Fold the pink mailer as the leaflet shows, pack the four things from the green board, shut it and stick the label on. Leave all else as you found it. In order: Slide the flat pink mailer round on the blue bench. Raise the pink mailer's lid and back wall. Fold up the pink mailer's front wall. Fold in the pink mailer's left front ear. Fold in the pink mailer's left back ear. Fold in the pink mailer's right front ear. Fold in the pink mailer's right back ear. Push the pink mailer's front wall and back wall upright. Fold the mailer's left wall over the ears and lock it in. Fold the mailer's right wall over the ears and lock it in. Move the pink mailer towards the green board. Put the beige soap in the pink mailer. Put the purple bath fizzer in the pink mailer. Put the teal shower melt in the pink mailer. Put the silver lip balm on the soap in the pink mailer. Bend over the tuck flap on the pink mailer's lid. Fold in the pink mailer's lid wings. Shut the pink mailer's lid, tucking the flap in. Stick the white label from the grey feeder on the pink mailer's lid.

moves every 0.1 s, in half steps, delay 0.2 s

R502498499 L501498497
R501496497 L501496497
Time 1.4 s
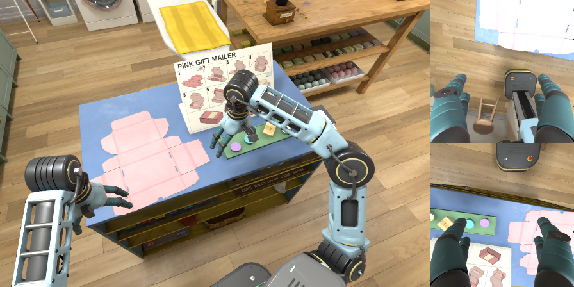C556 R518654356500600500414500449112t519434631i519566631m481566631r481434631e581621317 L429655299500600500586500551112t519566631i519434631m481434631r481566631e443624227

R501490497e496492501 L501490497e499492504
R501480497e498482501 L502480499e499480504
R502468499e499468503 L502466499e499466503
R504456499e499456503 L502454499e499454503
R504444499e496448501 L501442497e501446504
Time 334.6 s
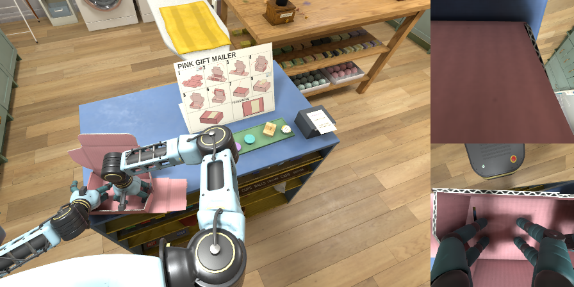C556 R431705329499600500400499492046t518469631i519530631m481528630r481469631e505626330 L396700335484564575401487489022t520520631i519482630m481434631r481565631e345660247

R503518497m500501500 L485498507501506502500i500510498
Rm500502500 L487500506500508500500t500501501i500515496
Ri500496501m500503501
Ri500497501r500499501 Lt500498499
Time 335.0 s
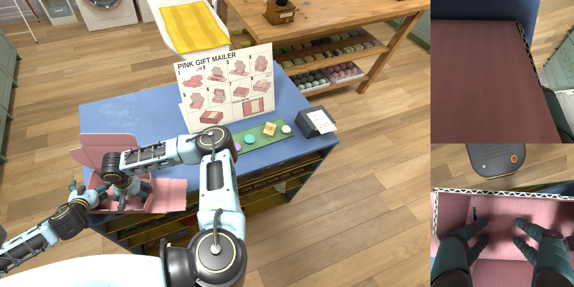C556 R431705329500600500400500492043t519468631i519528631m481527630r481468631e504626330 L395700335484564575401487491032t519524633i519476632m481434631r481565631e344658246

Rt500499501i500498501 Lt500499499
Rm500501500
Ri500499500
Rt500499501
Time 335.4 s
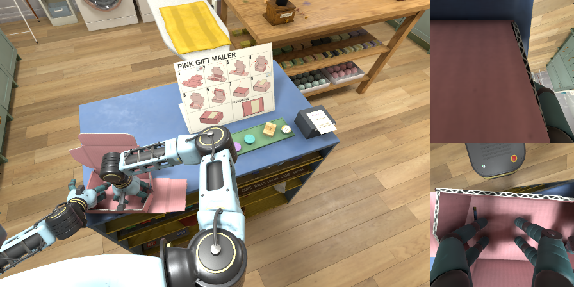C556 R431705329499600500400499492043t519469631i519528631m481530631r481469631e504626330 L394700336486564575401488493030t519522632i519476632m481434631r481565631e343658246

Ri500499500 Lt499489499i500504498
Ri500499500r500499500 Li500512499
Ri500499500 L496498499501500502500i500512499
Ri500500501 Li500513499
Ri500501500 Lt500497500i500512498
Lt500496500
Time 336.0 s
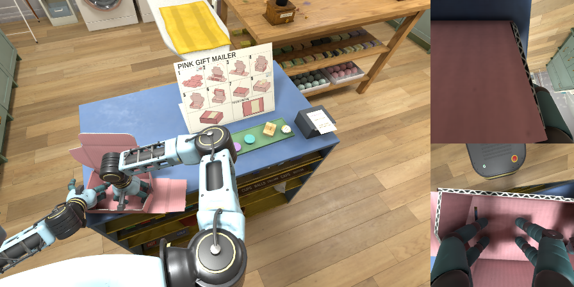C556 R431705329500600500400500492043t519469631i519529631m481530631r481469631e504626330 L394700336486564575401488493022t518513631i519475633m481434631r481565631e343658246

Lt501495499
Lt501494498
hold
Ri500502501 Lt500494497
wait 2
Lt499501500m500501500r500498500
Ri500503501m500500501 Lt499502500m500510502r500488503
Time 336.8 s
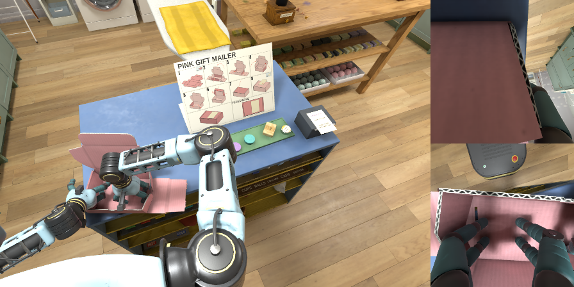C556 R431705329500600500400500492043t519470631i519529631m481531631r481469631e504626330 L394700336486564576401487493019t519510631i519475634m481434631r481565631e343658246

Lm500518505r500482505
Lm500518504r500482504
Ri500503501 Lt500498499i500511498m500518503r500482503
Rt500497500 Lt501496499m500518502r500482502
Ri500504500 Lt501495499i500511499m500518501r500482501
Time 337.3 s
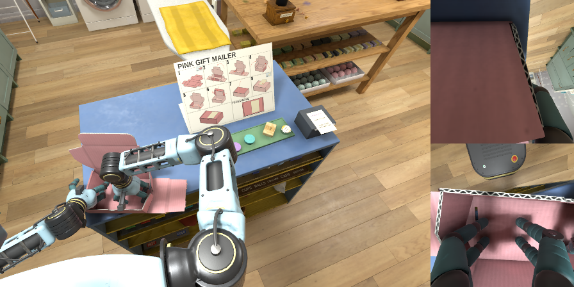C556 R431705329500600500400500492043t519470631i519530631m481531631r481469631e504626330 L394700336486564576401487493021t518513631i519475634m481450635r481549635e343658246

Lt502494499m500518500r500484500
Rr500499501 Lt501494499m500518499r500489499
Rt500497501 Lt501494498m500518497r500492498
hold
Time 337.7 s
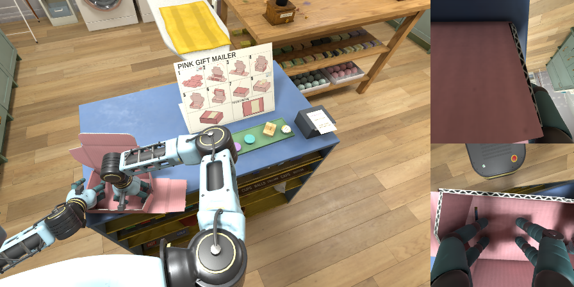C556 R431705329499600501400499492044t519470631i519530631m481531631r481469631e504626330 L394700336486564576401487493020t519511631i519475635m481470636r481530636e343658246

Ri500503501
hold
hold
Rr500500501 Lt498502499i500494500m500516494r500495497
